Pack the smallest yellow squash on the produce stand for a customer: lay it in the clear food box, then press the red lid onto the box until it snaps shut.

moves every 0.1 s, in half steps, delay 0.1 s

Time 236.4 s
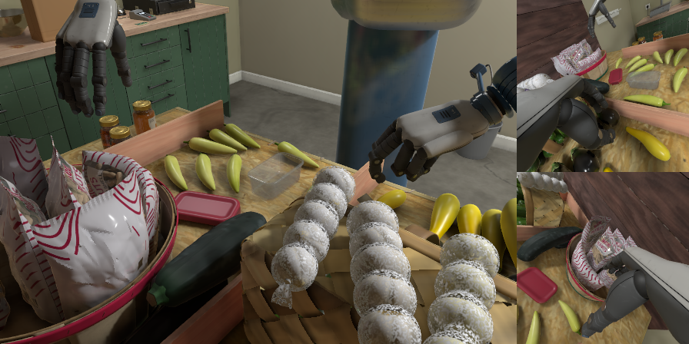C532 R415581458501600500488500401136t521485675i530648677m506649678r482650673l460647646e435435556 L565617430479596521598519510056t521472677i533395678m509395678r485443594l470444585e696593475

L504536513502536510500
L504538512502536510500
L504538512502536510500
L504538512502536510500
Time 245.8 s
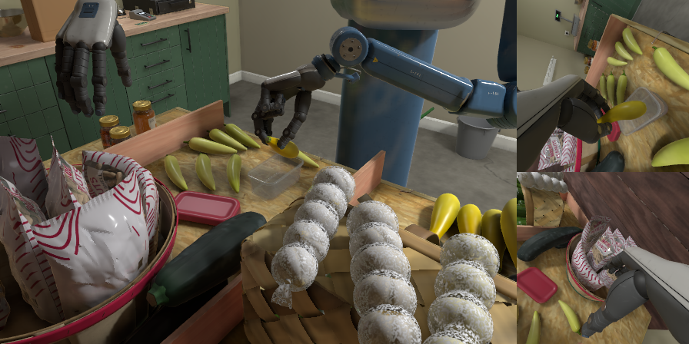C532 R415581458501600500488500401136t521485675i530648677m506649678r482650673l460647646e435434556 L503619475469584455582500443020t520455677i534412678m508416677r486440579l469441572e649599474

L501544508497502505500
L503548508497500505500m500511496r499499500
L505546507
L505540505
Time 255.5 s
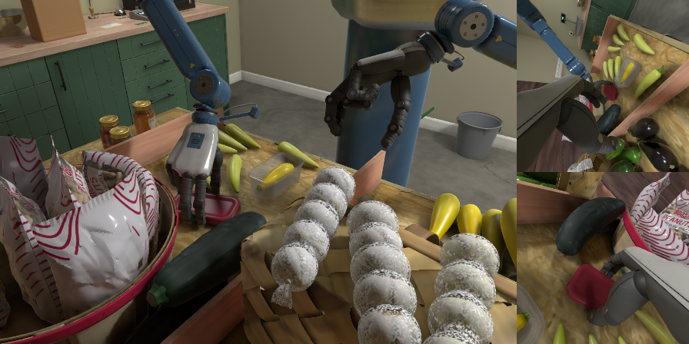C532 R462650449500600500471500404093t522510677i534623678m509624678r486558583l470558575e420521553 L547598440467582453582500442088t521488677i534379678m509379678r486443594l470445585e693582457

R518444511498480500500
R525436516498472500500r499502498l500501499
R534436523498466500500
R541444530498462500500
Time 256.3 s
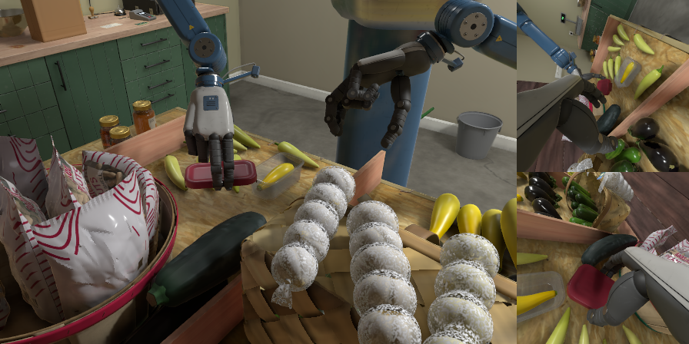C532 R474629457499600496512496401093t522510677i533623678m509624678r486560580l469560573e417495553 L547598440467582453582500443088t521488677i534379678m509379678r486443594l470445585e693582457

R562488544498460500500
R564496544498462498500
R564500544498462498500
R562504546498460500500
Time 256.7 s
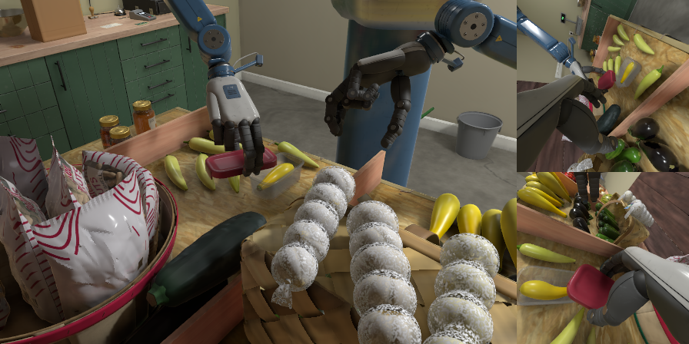C532 R486626465500600494540494408093t522510677i533623678m509624678r486560580l469560573e417490553 L547598440467582453582500442088t521488677i534379678m509379678r486443594l470445585e693582457

R562508546498460500500
R560510543498462498500
R557512539498464498500
R548510535498470498500
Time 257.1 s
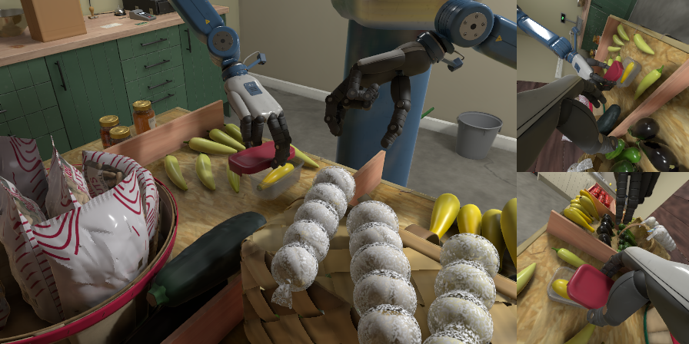C532 R499628474501600492564493423093t522510677i533623678m509624678r486560580l469560573e417493553 L547598440467582453582500442088t521488677i534379678m509379678r486443594l470445585e693582457

R537508528500478500500
R521504519500486500500
hold
R503498506
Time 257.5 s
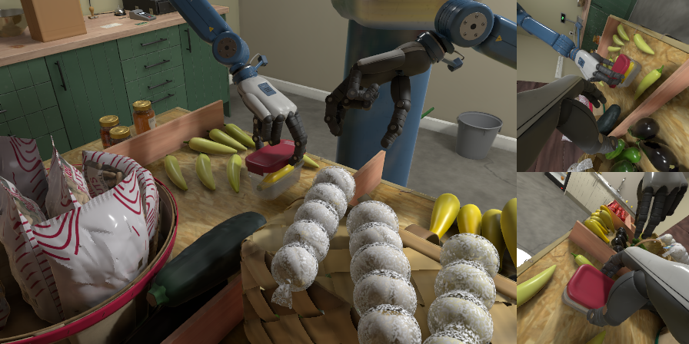C532 R506630479502600491576492436093t522510677i533623678m509624678r486560580l469560573e417497552 L547598440467582453582500443088t521488677i534379678m509379678r486443594l470445585e693582457

hold
hold
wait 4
R501498506
hold
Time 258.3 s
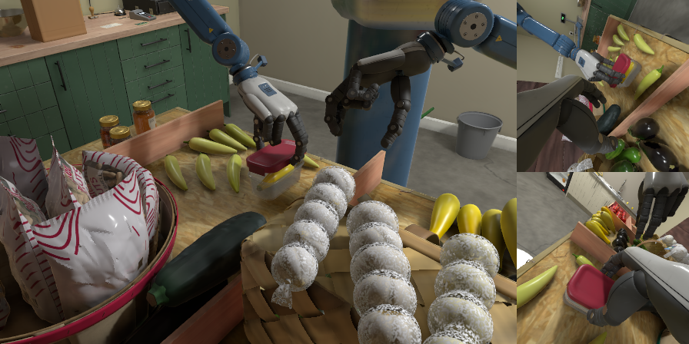C532 R506630479503600491576492436093t522510677i533623678m509624678r486560580l469560573e417497552 L547598440467582453582500442088t521488677i534379678m509379678r486443594l470445585e693582457

hold
R501496504
R501498504
R501508506498500502500
R501520508498502502500
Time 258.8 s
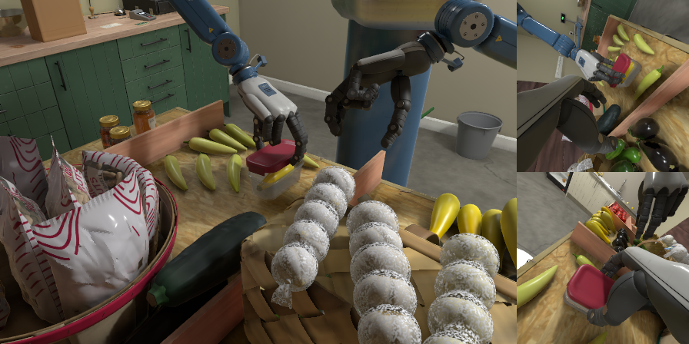C532 R506631479503600491576492436093t522510677i533623678m509624678r486560580l469560573e417497552 L547598440467582453582500442088t521488677i534379678m509379678r486443594l470445585e693582457

R501524508498502502500
R501520506
R501512504
R500506502
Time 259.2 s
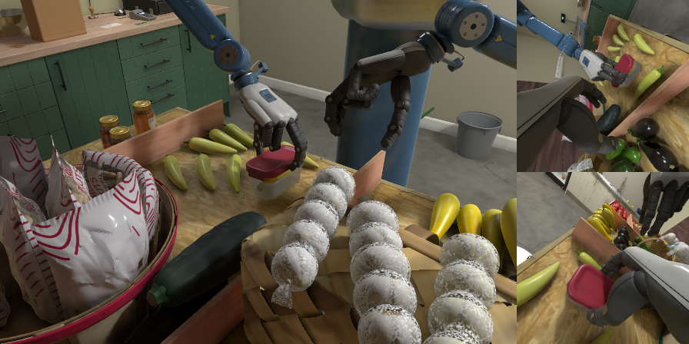C532 R506635480502599490576492435093t522510677i533623678m509624678r486560580l469560573e417503554 L547598440467582453582500442088t521488677i534379678m509379678r486443594l470445585e693582457

R502502498
R503500493
R501502494502500502500
R501502496507500503500
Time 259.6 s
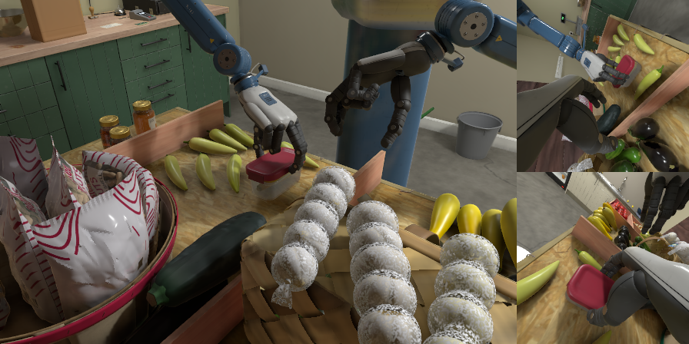C532 R506637479502599490576492435093t522509677i533623678m509624678r486560580l469560573e418505555 L547598440467582453582500442088t521488677i534379678m509379678r486443594l470445585e693582457

R502506500509500503500
R504506501509500503500
R502506502509500503500
R503504504507500503500
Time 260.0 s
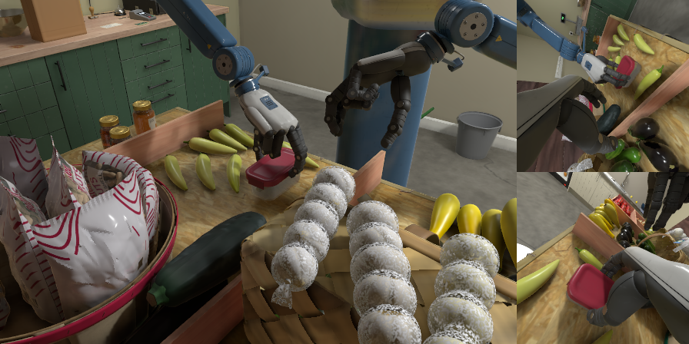C532 R506638478500600495576497435093t522509677i533623678m509624678r486560580l469560573e418509556 L547598440467582453582500442088t521488677i534379678m509379678r486443594l470445585e693582457

hold
hold
R503498504500500500500
hold
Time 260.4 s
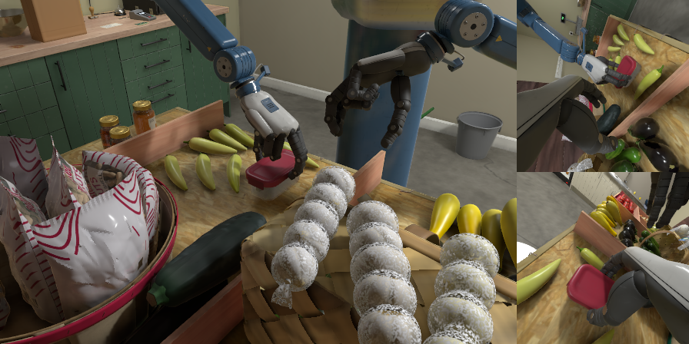C532 R506639478499600498576500435093t522509677i533623678m509624678r486560580l469560573e418511556 L547598440467582453582500443088t521488677i534379678m509379678r486443594l470445585e693582457

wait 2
Rt501507500i500496500m500497500
Rt499500500i499500500m500499500
Rt500499500i500501500m500501500
Ri500501500
Rt500499500i500501500m500501500
Ri500501500m500501500
Rt500496500i500504500m500504500
Rt500497500i500503500
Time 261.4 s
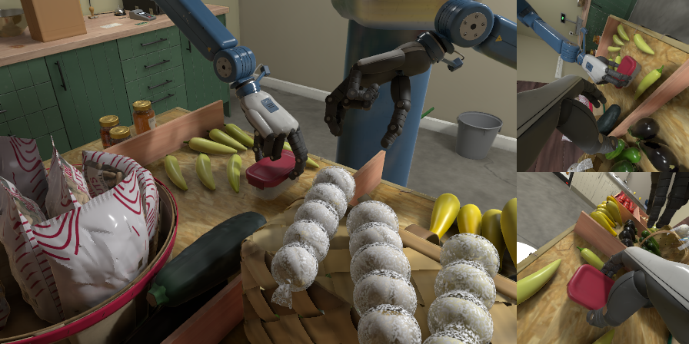C532 R506639478499600498576500435098t521507677i533625678m509626678r486560580l469560573e418511556 L547598440467582453582500442088t521488677i534379678m509379678r486443594l470445585e693582457

Rt500498500i500503500m500502500r500499502l500499502
Ri500501500r501496505l501497507
R502486502r500498508l501498505
R502466502r500499506l501498507
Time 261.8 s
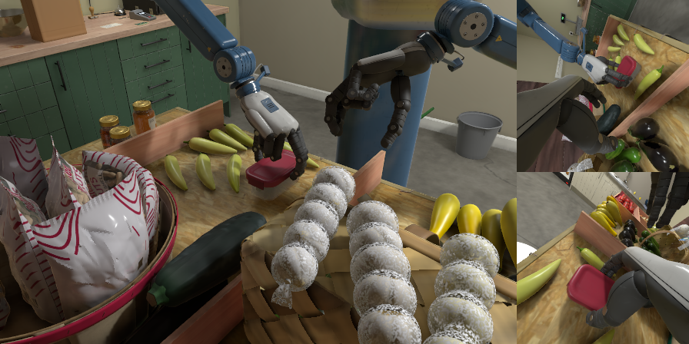C532 R506639478499600498576500435103t521504677i533629678m509629678r486557583l469557577e418511556 L547598440467582453582500442088t521488677i534379678m509379678r486443594l470445585e693582457

R500456500502500500500r500500504l501499506
R496460499r500500503l501498504
R496474499504500497500r500500503l500500502
R498486500r500500503l500500502
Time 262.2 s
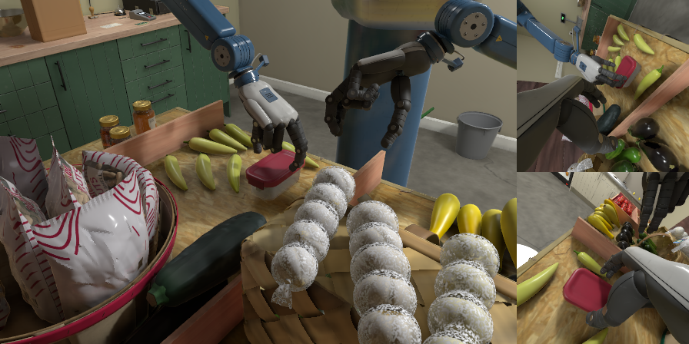C532 R505631478499600499576500435103t521504677i533629678m509629678r486557590l470555583e417504554 L547598440467582453582500443088t521488677i534379678m509379678r486443594l470445585e693582457

Rr500500503
Rr500500503l501500501
hold
hold
hold
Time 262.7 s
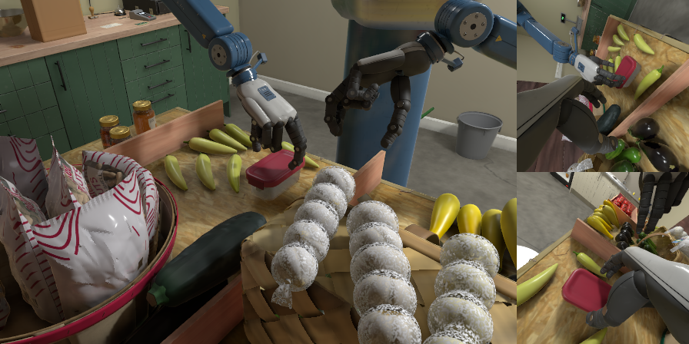C532 R505631478500600500576500435103t521504677i533629678m509629678r486557594l470556585e417502554 L547598440467582453582500442088t521488677i534379678m509379678r486443594l470445585e693582457

R505500503
hold
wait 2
Rt500504500i500496500m500497500
Rt500507500i500492500m500493500
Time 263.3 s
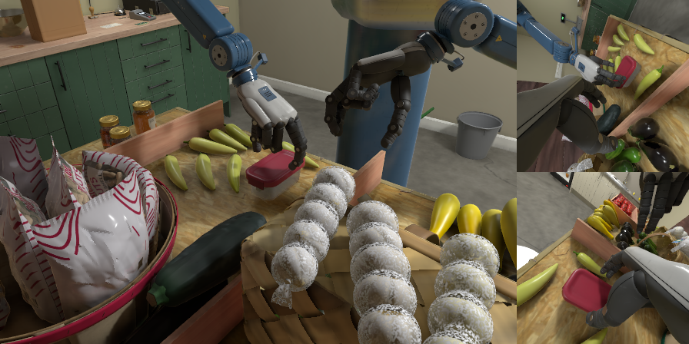C532 R505631478500600500576500435103t521504677i533628678m509628678r486557594l470556585e417502554 L547598440467582453582500442088t521488677i534379678m509379678r486443594l470445585e693582457

Rt500510500i500489500m500490500
Rt500511500i500489500m500489500
Rt500511500i500489500m500489500
Rt500511500i500490500m500489500
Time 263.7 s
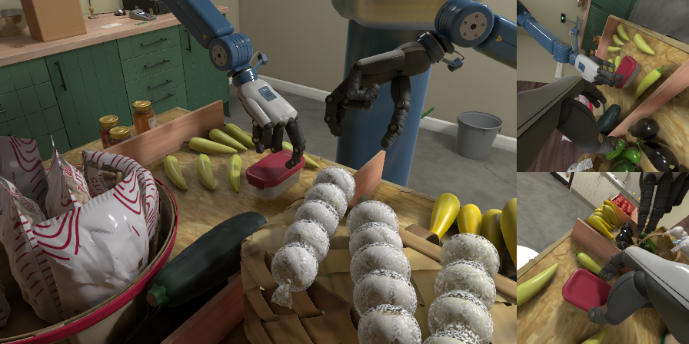C532 R505631478500600500576500435079t521516677i533615678m509617678r486557594l470556585e417502554 L547598440467582453582500442088t521488677i534379678m509379678r486443594l470445585e693582457

Rt500510500i500495500m500495500
Rt500502500i500495500m500495500
Rt500502500m500496500
Ri500499500m500499500
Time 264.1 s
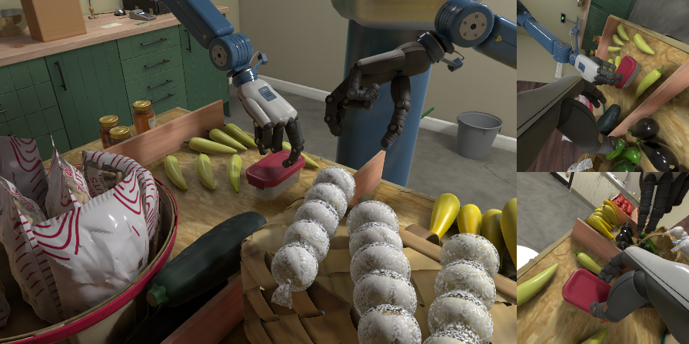C532 R505631478500600500576500435061t521525677i533607678m509608678r486557594l470556585e417502554 L547598440467582453582500442088t521488677i534379678m509379678r486443594l470445585e693582457

Rt500510499i500496500m500496499r500501497l500500498
Rt500502500i500499500m500499500r499500500l500499500
R502500502t500504500i500498500m500497500l500500499
R504506501498498500500t500497500i500501500m500501500r500500502l500500501
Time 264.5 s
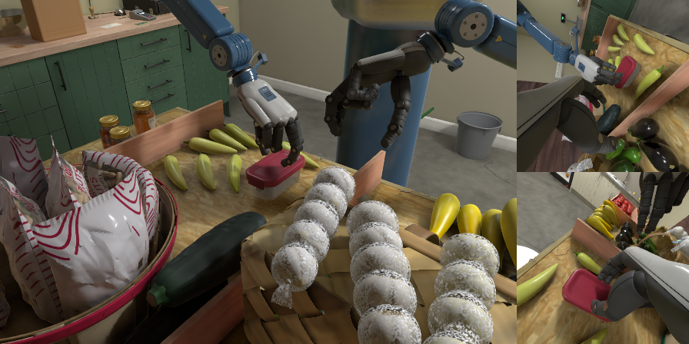C532 R505631478500600500576500435053t522530676i533604678m509604678r486557593l470555584e417502554 L547598440467582453582500442088t521488677i534379678m509379678r486443594l470445585e693582457

R504514501t500498500m500501500
R503522504
R501526504l501500500
R503526504
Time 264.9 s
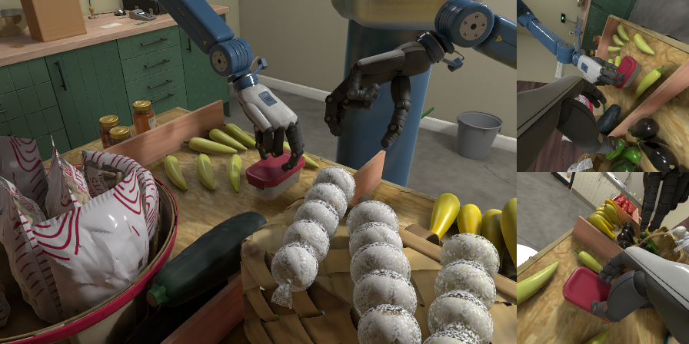C532 R506634477501600500577499436056t521527676i533604678m509605678r486557594l469556585e418506555 L547598440467582453582500442088t521488677i534379678m509379678r486443594l470445585e693582457

R501532504
R499534504i501502501
R497538505t501503501i501501501m500501501r500500499
Rt501507500i500500501m500499500r500500496l500500497
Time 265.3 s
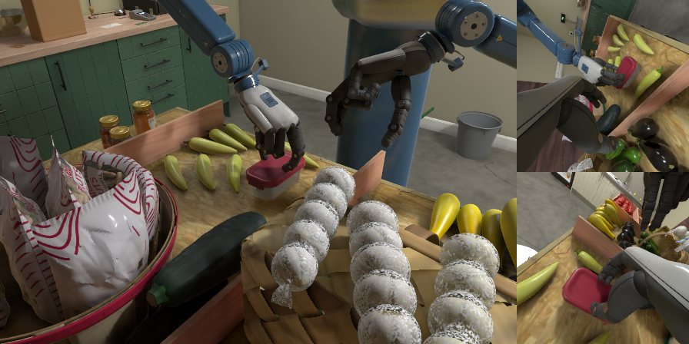C532 R506635477500600500577500436056t521525676i533602677m509603677r486557594l470556585e418508555 L547598441467581453582500442088t521488677i534379678m509379678r486443594l470445585e693581457

Rt501509499m500499500l501500496
Ri500500501r500500496
Rr500500496l501501496
Rt501508500r500500496
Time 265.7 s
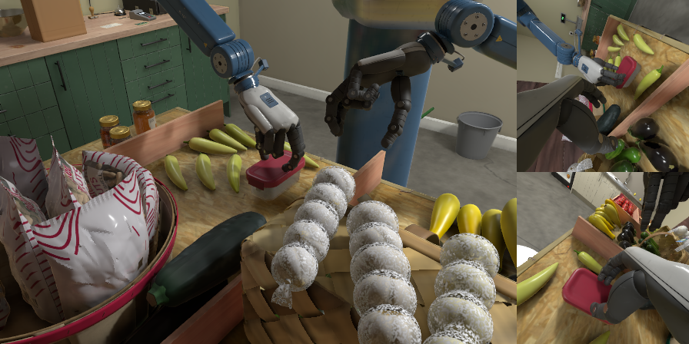C532 R506635477501600500577500436056t521525676i533602677m509601677r486557590l470556581e418508555 L547598441467581453582500442088t521488677i534379678m509379678r486443594l470445585e692582457

Rr500500496l500501497
R497524507t501506500i500502501m500503501r500500498
R501500504t501498500i501509501m500510501r500500502l501499502
R502478502t501489501i501517501m500516501l501498504
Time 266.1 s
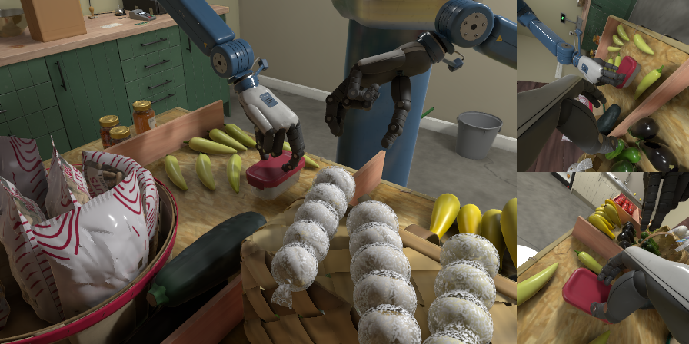C532 R506635477501600501577500436055t521526676i533603677m509603677r486557586l470557577e418508555 L547598441467581453582500443088t521488677i534379678m509379678r486443594l470445585e693582457

R506458501t500484501i501519501m500516501r499500503l501497504
R503438506t500488500m500512500r499500503l500499503
R500424510m500506500r500500503l500500502
R492418513r500500503l500501502
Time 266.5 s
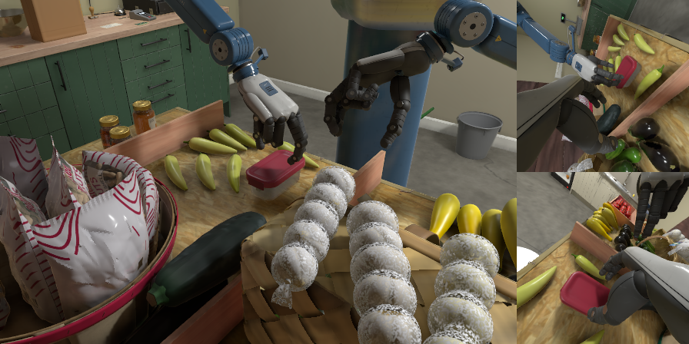C532 R506626477500600500577500436088t521512677i534622678m509621678r486557590l470554582e417499553 L547598440467582453582500442088t521488677i534379678m509379678r486443594l470445585e693582457

R485418519r500500503l500501502
R479428522 L502500502
R482444523
R487466518
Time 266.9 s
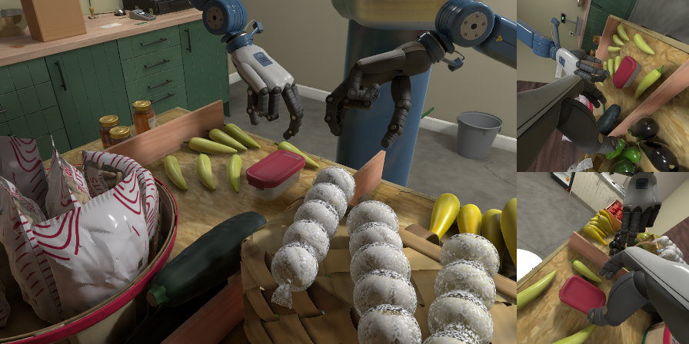C532 R502610480500600499577499436090t522511676i534622678m509622678r486557593l470555584e419474550 L547598440467582453582500442088t521488677i534379678m509379678r486443594l470445585e693582457

R496484511
R501496504
hold
hold
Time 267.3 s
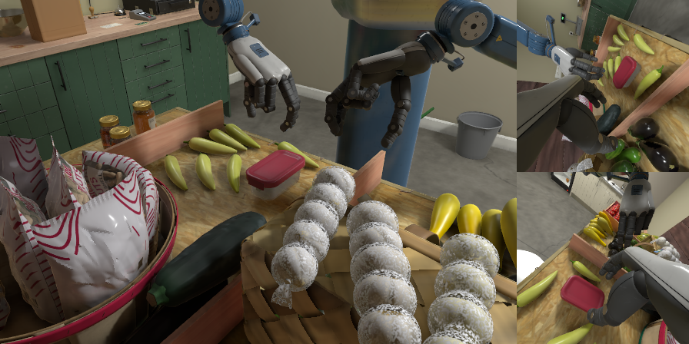C532 R501607481500600499577499436090t522511676i534622678m509622678r486557593l470556584e421466550 L547598441467582453582500442088t521488677i534379678m509379678r486443594l470445585e693582457

hold
hold
hold
hold
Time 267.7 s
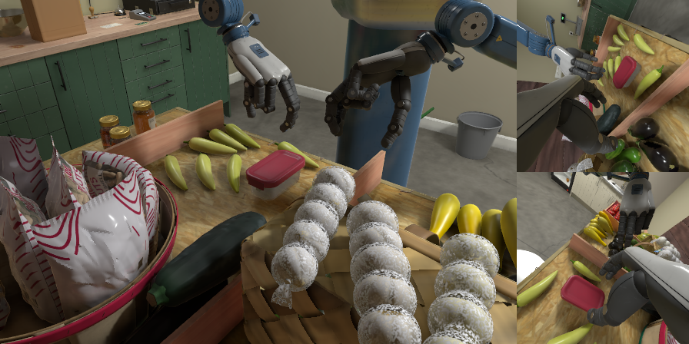C532 R501607482500600500577500436090t522511676i534622678m509622678r486557593l470556584e421466550 L547598440467582453582500442088t521488677i534379678m509379678r486443594l470445585e693582457

hold
hold
hold
hold
